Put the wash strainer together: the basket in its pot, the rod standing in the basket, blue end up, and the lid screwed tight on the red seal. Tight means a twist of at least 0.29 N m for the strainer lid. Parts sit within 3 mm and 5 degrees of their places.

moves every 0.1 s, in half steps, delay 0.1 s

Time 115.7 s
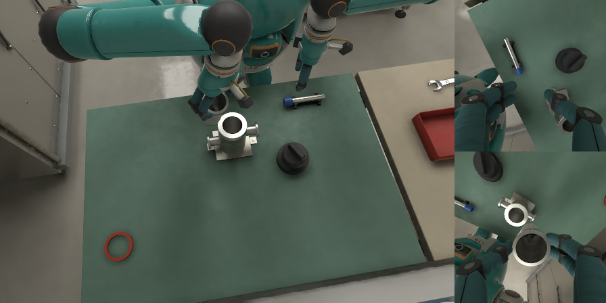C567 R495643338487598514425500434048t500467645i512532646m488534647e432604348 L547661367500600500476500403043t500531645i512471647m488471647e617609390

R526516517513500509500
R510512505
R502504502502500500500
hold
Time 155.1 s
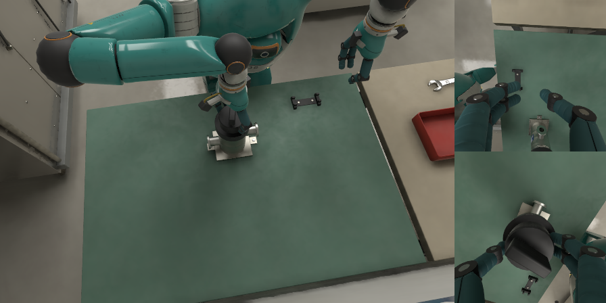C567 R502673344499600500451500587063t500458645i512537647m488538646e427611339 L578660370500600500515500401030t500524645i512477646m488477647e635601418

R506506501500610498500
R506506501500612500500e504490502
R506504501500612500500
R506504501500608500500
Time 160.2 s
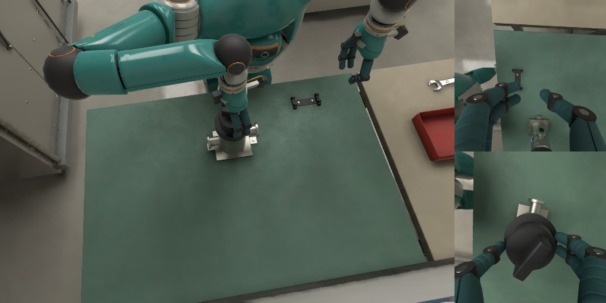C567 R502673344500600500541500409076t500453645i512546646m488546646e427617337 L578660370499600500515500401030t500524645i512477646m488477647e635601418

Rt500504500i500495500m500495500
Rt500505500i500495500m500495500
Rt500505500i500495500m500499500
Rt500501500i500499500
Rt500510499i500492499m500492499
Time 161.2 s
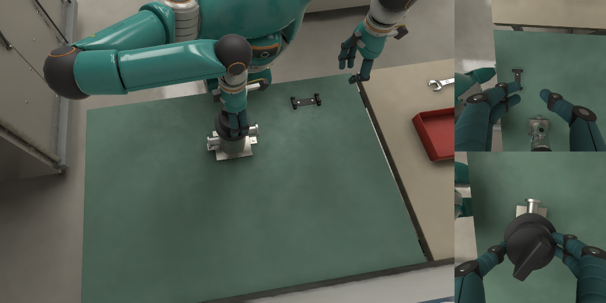C567 R502673344500600500523500403063t500460645i512540646m488540646e427617337 L578660370499600500515500401030t500524645i512477646m488477647e635601418

R500500500500604500500e495488506
R498500500502608498500
R498500500502610498500
R498500500502610500500
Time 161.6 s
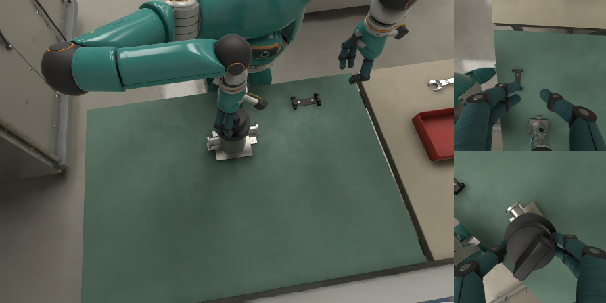C567 R502673344501600500447501415063t500460645i512540646m488540646e427615337 L578660370499600500515500401030t500524645i512477646m488477647e635601418

R498500500500608500500e499488506
R498500500500610500500
R498500502502610500500
R498500502502610498500e497494506
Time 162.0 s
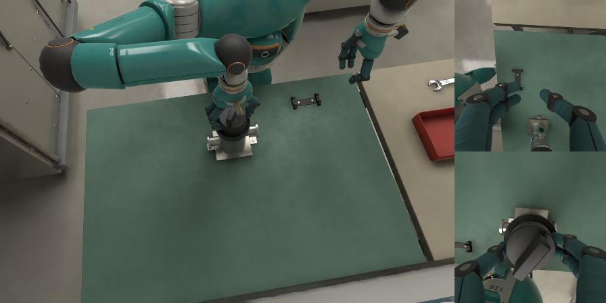C567 R502673344500600499402500481063t500459645i512539646m488540646e427613338 L578660370499600500515500401030t500524645i512477646m488477647e635601418

R498500502500610498500
R498500502500610500500
R498500502502610500500e499490506
R500500502500610498500
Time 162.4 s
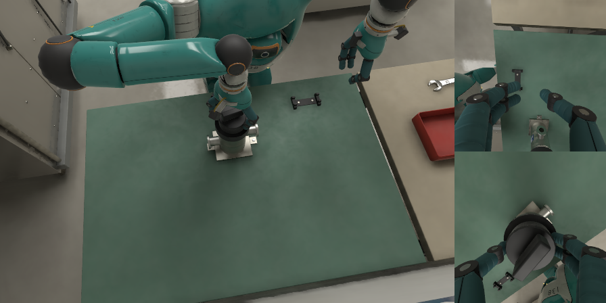C567 R502673344499600500420500560063t500459645i512539646m488540646e427612339 L578660370499600500515500401030t500524645i512477646m488477647e635601418

R500500502500608498500
R500500502500608498500e497490506
R500500502500610500500
R500500502500610500500
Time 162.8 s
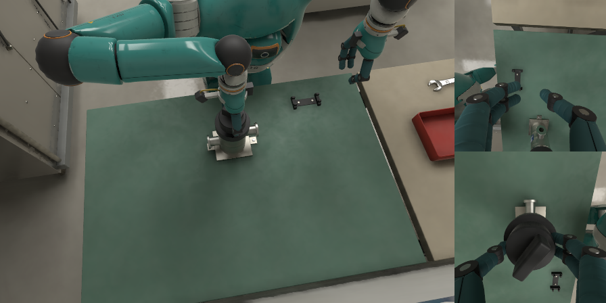C567 R502673344500600500490500600063t500459645i512539646m488540646e427610340 L578660370500600499515500401030t500524645i512477646m488477647e635601418

R500500502500610500500
R500500502500610498500e499488508
R500500502500608498500
R500500502500600500500
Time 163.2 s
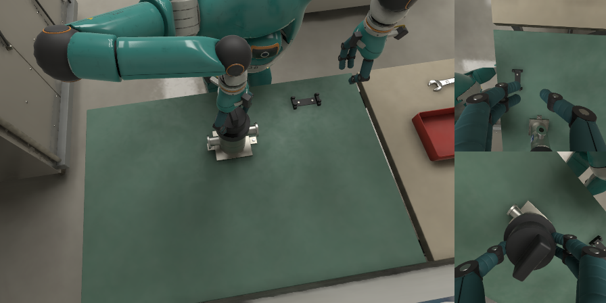C567 R502673344500600500567500574063t500459645i512539646m488540646e427608341 L578660370500600500515500401030t500524645i512477646m488477647e635601418

R502500502500584500500
R502500502500548500500
R500500502500516500500
hold
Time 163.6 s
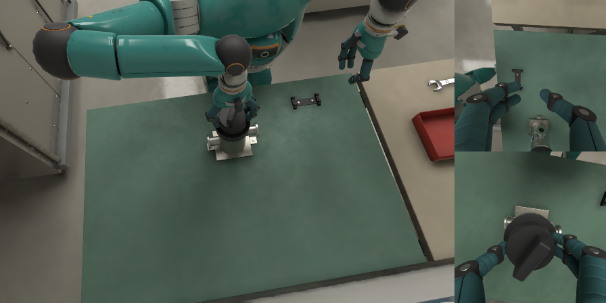C567 R502674344500600500594500533063t500459645i512539646m488540646e427607341 L578660370500600500515500401030t500524645i512477646m488477647e635601418

hold
Rt500522496i500484498m500483498
Rt500507500i500494500m500494500
Rt500499500i500501500m500501500
Rt500498500i500502500m500502500
Rt500497500i500503500m500503500
Rt500497500i500504500m500504500
Rt500496500i500505500m500505500
Rm500503500
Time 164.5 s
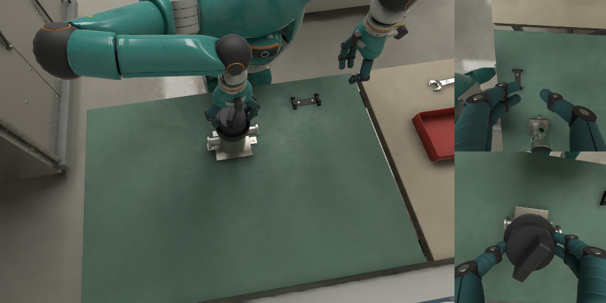C567 R502674344500600500595500533071t500455645i512543647m488544646e427607341 L578660370499600500515500401030t500524645i512477646m488477647e635601418

hold
hold
R500500500500494500500
R500500500500464500500
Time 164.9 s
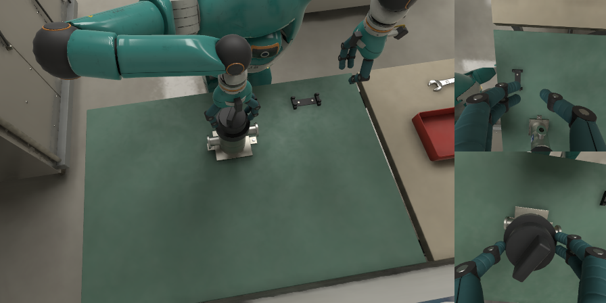C567 R502674344500600500594500533076t500452645i512546647m488546646e427607341 L578660370499600500515500401030t500524645i512477646m488477647e635601418

R500500500500430500500e500502500
R500500498500406500500
R500500500500396500500
R500500500500392500500e500504498
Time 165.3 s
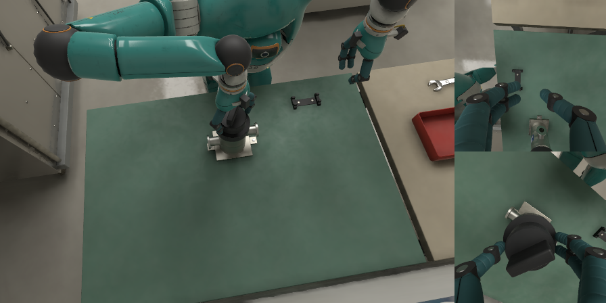C567 R502674344500600500562500578076t500452645i512546647m488546646e427608341 L578660370499600500515500401030t500524645i512477646m488477647e635601418

R500500500498390500500
R500500500498392500500
R498500500500392502500
R500500500500390500500e500506498
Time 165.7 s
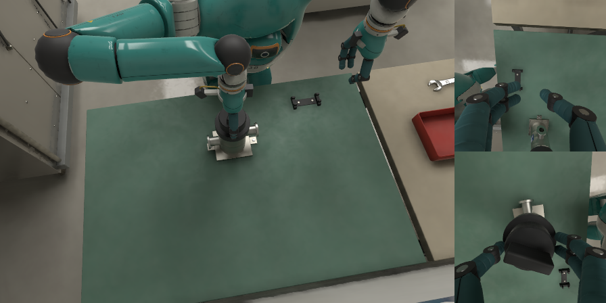C567 R502674344500600500484500599076t500452645i512546647m488546646e427610340 L578660370499600499515500401030t500524645i512477646m488477647e635601418

R500500500500390500500
R500500500498392500500
R500500500498392500500
R500500500500390500500e500504498
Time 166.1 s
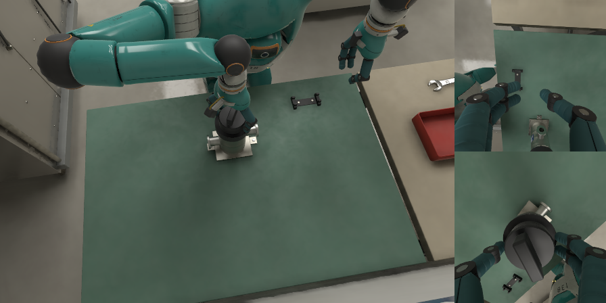C567 R502674344500600500416500555076t500452645i512546647m488546646e427612339 L578660370499600499515500401030t500524645i512477646m488477647e635601418

R500500498500390500500
R500500500498390500500
R498500500498392500500
R498500500500390500500e500506498
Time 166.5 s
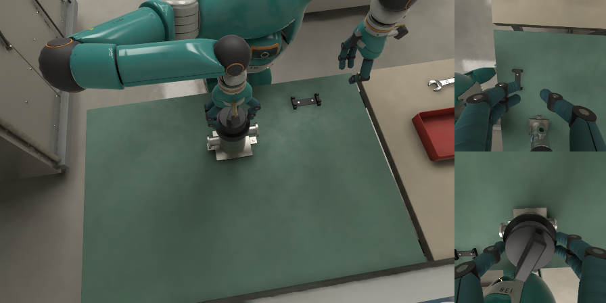C567 R502674344501600500403500475076t500452645i512546647m488546646e427614338 L578660370499600500515500401030t500524645i512477646m488477647e635601418

R500500500500392500500
R502500500500392500500
R500500500500390502500e502502496
R500500498498390500500
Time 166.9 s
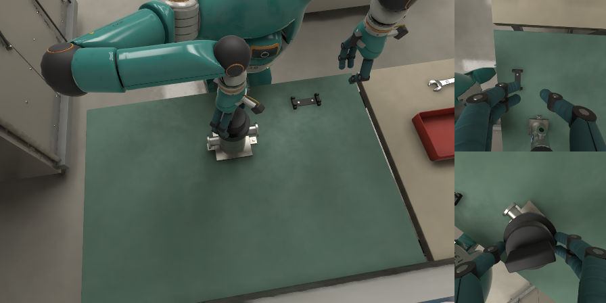C567 R502674344500600501453501412076t500452645i512546647m488546646e427616337 L578660370499600500515500401030t500524645i512477646m488477647e635601418

R500500500498392500500
R498500500500400500500
R500500500500416500500
R500500500500450500500
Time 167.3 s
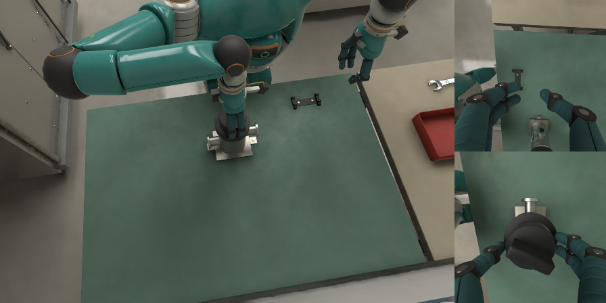C567 R502674344500600500528500404076t500452645i512546647m488546646e427617337 L578660370499600500515500401030t500524645i512477646m488477647e635601418

R500500500500482500500e504494502
hold
hold
Rt500505500i500496500m500495500
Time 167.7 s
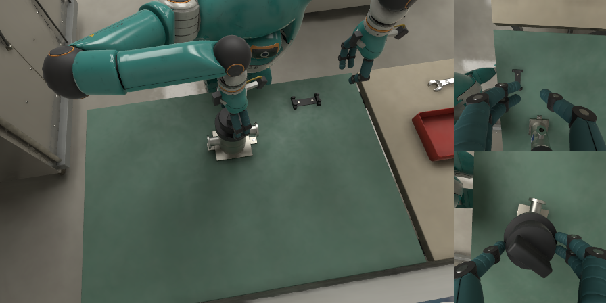C567 R502673344500600500542500409076t500452645i512546647m488546646e427617337 L578660370499600500515500401030t500524645i512477646m488477647e635601418

Ri500495500
Rt500505500i500495500m500495500
Rt500505500i500495500m500495500
Rt500499500i500495500m500495500
Rt500504500i500497500m500497500
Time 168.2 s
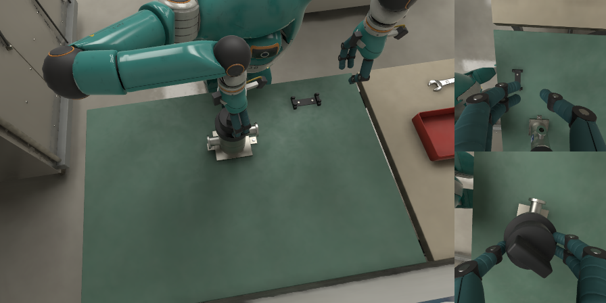C567 R502674344500600500542500409067t500456646i512541647m488541647e427617337 L578660370499600500515500401030t500524645i512477646m488477647e635601418

Rt500515498i500490499m500490499
Rt500526495i500482497m500483497
R500500500500506500500t500528494i500479497m500479497
R500500500500536500500t500529493i500477496m500478496
R500500500500568500500m500478496
R500500500500592500500
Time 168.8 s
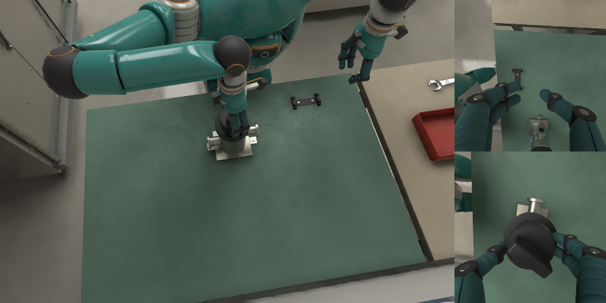C567 R502674344500600500531500405063t500459645i512540646m488540646e427617337 L578660370499600500515500401030t500524645i512477646m488477647e635601418

R500500500500604500500e498492504
R500500500502608500500
R500500498502608500500
R500500498500610500500e499488506
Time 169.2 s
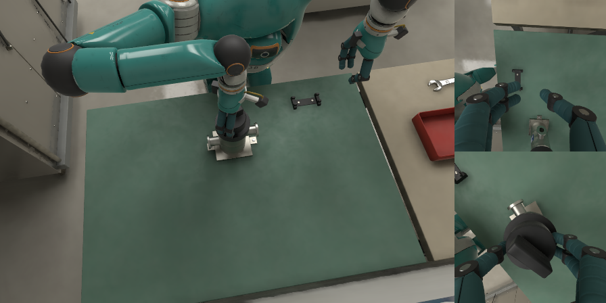C567 R502674344500600500459500409063t500459645i512540646m488539646e427616337 L578660370499600500515500401030t500524645i512477646m488477647e635601418

R498500498500610500500
R498500498500610498500
R498500498500610498500
R498500498500610500500e499486506
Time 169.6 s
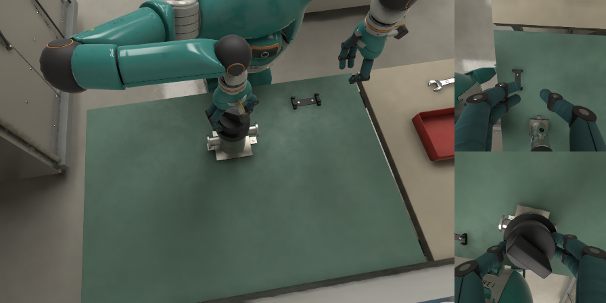C567 R502674344500600500405500469063t500459645i512540646m488539646e427614338 L578660370499600499515500401030t500524645i512477646m488477647e635601418

R498500498502610500500
R496500498502610498500
R496500498500610498500
R496500500500612500500e499490506
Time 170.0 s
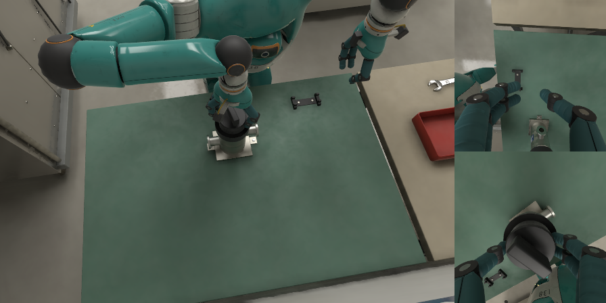C567 R502674344500600500413500550063t500459645i512540646m488539646e427612339 L578660370499600500515500401030t500524645i512477646m488477647e635601418

R496500500500610500500
R496500500500610500500
R496500502500610500500
R496500502500608500500e499488508
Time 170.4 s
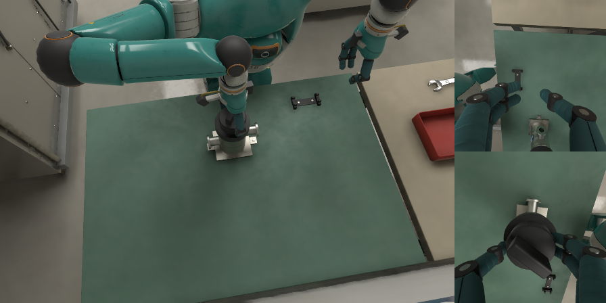C567 R502674344500600500479500598063t500459645i512540646m488539646e427611340 L578660370499600500515500401030t500524645i512477646m488477647e635601418

R496500502500608500500
R496500502500610500500
R496500502502608500500
R498500504502598500500e499490506
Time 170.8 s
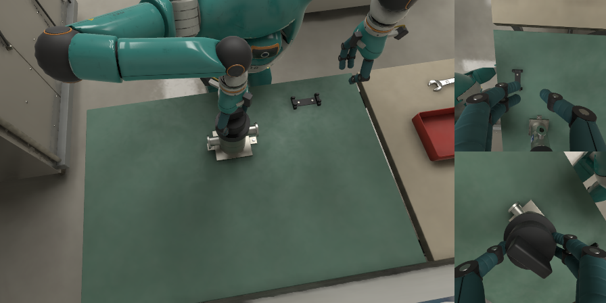C567 R502674344500600500558500581063t500459645i512540646m488539646e427609341 L578660370499600500515500401030t500524645i512477646m488477647e635601418

R498500504500582500500
R498500504500550500500
hold
hold
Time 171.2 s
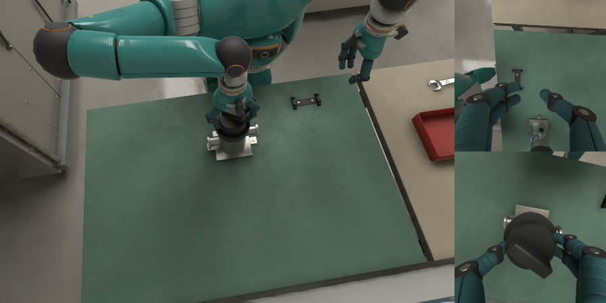C567 R502674344500600500594500535063t500459645i512540646m488539646e427607341 L578660370499600500515500401030t500524645i512477646m488477647e635601418

hold
Rt500515498i500489499m500489499
Rt500501500i500499500m500499500
Rt500499500i500501500m500501500
Rt500497500i500502500m500502500
Rt500497500i500503500m500503500
Rt500495500i500505500m500505500
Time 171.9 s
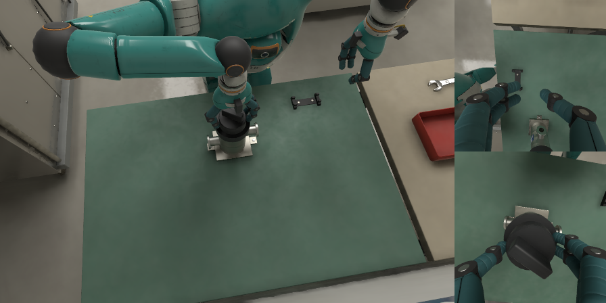C567 R502674344500600500594500534069t500456645i512542647m488542646e427607341 L578660370499600500515500401030t500524645i512477646m488477647e635601418

Rt500497500i500504500
hold
hold
hold
R500500500500482500500
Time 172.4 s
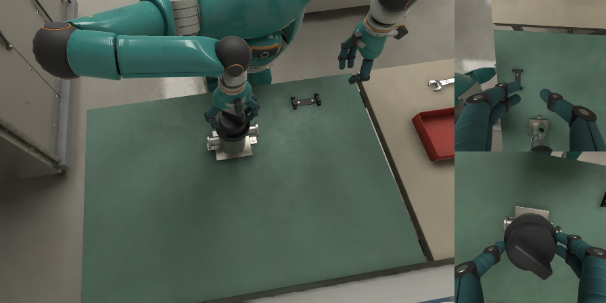C567 R502674344500600500594500534076t500453645i512546647m488546646e427608341 L578660370499600500515500401030t500524645i512477646m488477647e635601418

R500500500500448500500
R500500500500420500500
R500500500500402500500e500504498
R500500500498392500500
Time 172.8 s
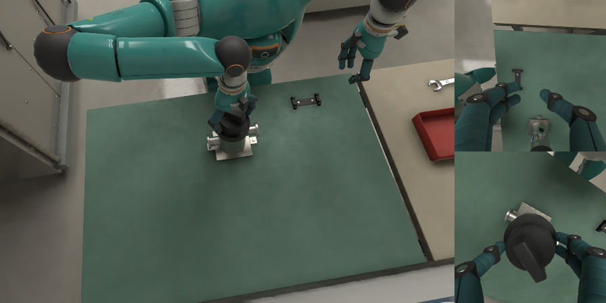C567 R502674344500600500570500571076t500453645i512546647m488546646e427609341 L578660370499600500515500401030t500524645i512477646m488477647e635601418

R500500500498390500500
R498500500500392502500
R498500498500390502500e500502498
R500500500500390500500
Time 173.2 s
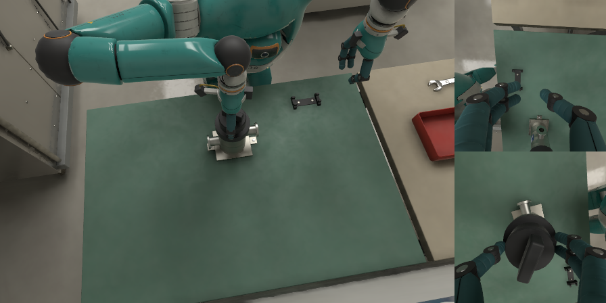C567 R501674344500600500494500600076t500453645i512546647m488546646e427611340 L578660370499600500515500401030t500524645i512477646m488477647e635601418

R502500500498390500500
R500502500498390500500
R500500500500390500500e498506498
R498500500500390500500
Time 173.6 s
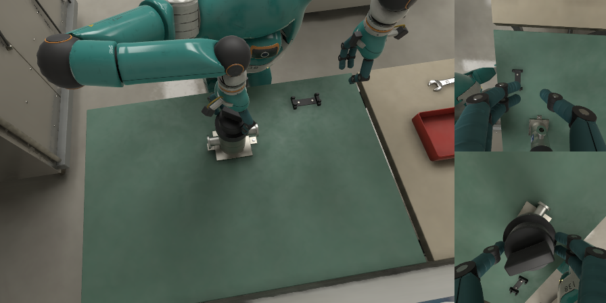C567 R502674344500600500422500563076t500453645i512546647m488546646e427612339 L578660370499600500515500401030t500524645i512477646m488477647e635601418

R500500500500392500500
R500500500500392500500
R500500500500390500500e500504498
R500500500498390500500
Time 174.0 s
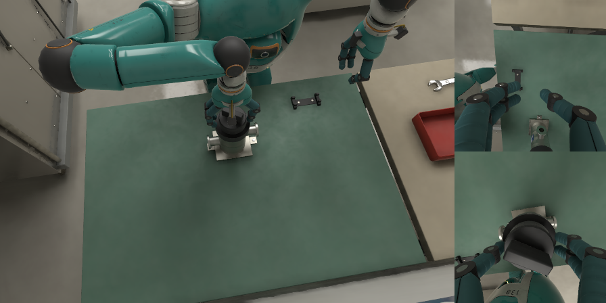C567 R502674344500600500401500485076t500453645i512546647m488546646e427614338 L578660370499600500515500401030t500524645i512477646m488477647e635601418

R500500500498392500500
R498500500500392500500e500506498
R500500498500390500500
R500500500500390500500
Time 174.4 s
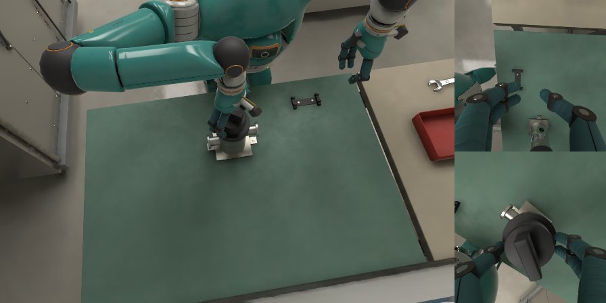C567 R501674344500600500444501417076t500453645i512546647m488546646e426615338 L578660370499600500515500401030t500524645i512477646m488477647e635601418

R500500500500390500500e500508496
R500500500498396500500
R500500500498408500500
R500500500500434502500
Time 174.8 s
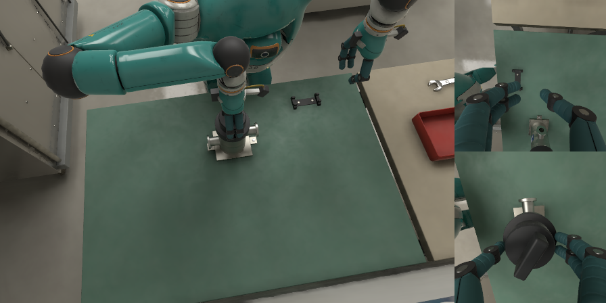C567 R501674344500600500521500402076t500453645i512546647m488546646e427617337 L578660370499600500515500401030t500524645i512477646m488477647e635601418

R500500500500470500500
hold
R500500500500500500500
R500500500
Rt500505500i500495500m500495500
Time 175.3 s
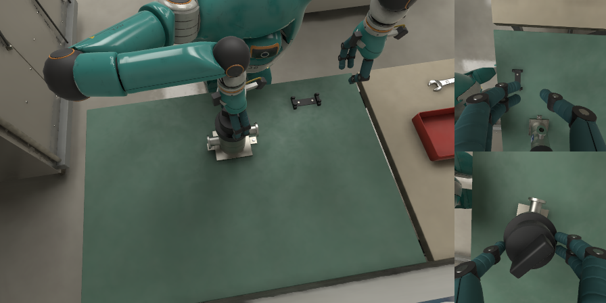C567 R501674344500600500542500409076t500453645i512546647m488546646e427618336 L578660370500600500515500401030t500524645i512477646m488477647e635601418

hold
Rt500505500i500495500m500495500
Rt500505500i500495500m500495500
Rt500500501i500499500m500495500
Rm500499500
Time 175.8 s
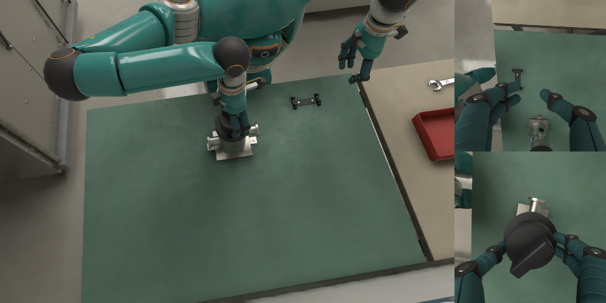C567 R501674344500600500541500409066t500457646i512542647m488541647e427618336 L578660370499600500515500401030t500524645i512477646m488477647e635601418

Rt500511499i500492500m500493500
Rt500522496i500484498m500486498
Rt500529493i500478497m500479497
Ri500479496
R500500500500510500500t500528493i500477496m500478496e500492504
R500500500500530500500
R500500500502556500500
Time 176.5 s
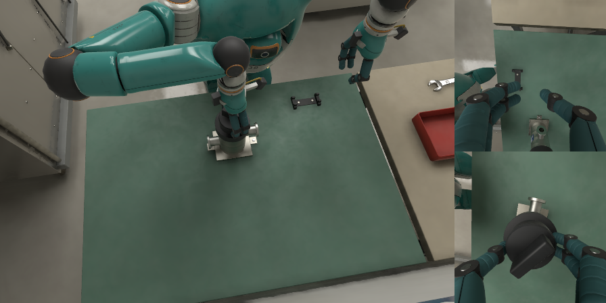C567 R501674344500600500539500408063t500460645i512541647m488539647e427617337 L578660370500600500515500401030t500524645i512477646m488477647e635601418

R500500500502586500500
R500500498500604500500
R500500498500608500500e499488506
R500500498502610500500
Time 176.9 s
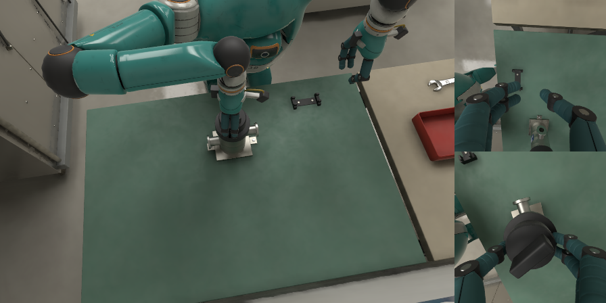C567 R501674344500600500481500402063t500460645i512540646m488539646e427617337 L578660370499600500515500401030t500524645i512477646m488477647e635601418

R500500498502610498500
R498500496500610498500
R498500496500610500500e497490506
R498500496500610500500
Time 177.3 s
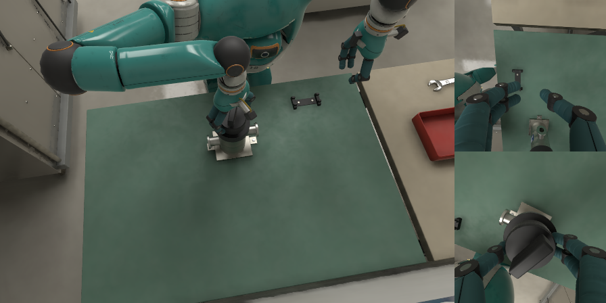C567 R502674344500600500415500448063t500459645i512540646m488538646e427615338 L578660370499600500515500401030t500524645i512477646m488477647e635601418

R498500496500610500500
R496500496500610498500e495492508
R496500496500610498500
R494500495500610500500
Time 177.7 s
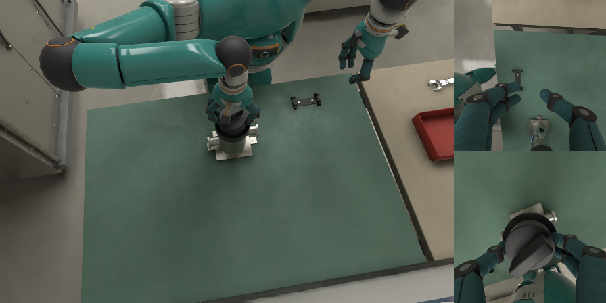C567 R502675344500600500404500528063t500459645i512539646m488538646e427613339 L578660370499600500515500401030t500524645i512477646m488477647e635601418

R494500495500610500500e495492506
R494500497500610500500
R492500497500610500500
R492500497500610500500e495492508
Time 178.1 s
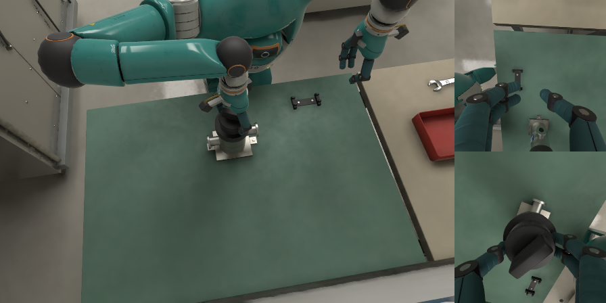C567 R502675344500600500456500590063t500459645i512540646m488538646e427611339 L578660370499600499515500401030t500524645i512477646m488477647e635601418

R492500499500610500500e495488510
R492500501500596500500
R492500501500570500500
R494500501500542502500
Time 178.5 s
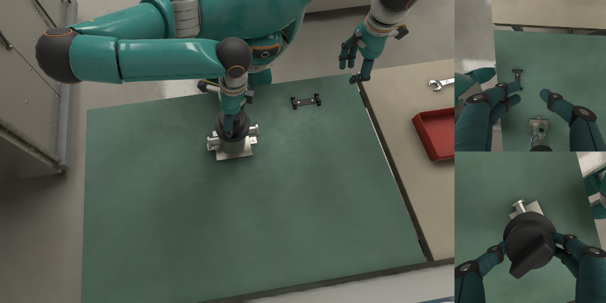C567 R502675344501600500533500594063t500459645i512540646m488538646e427609340 L578660370499600500515500401030t500524645i512477646m488477647e635601418

R494500501500518502500
hold
hold
Rt500515498i500489499m500489499
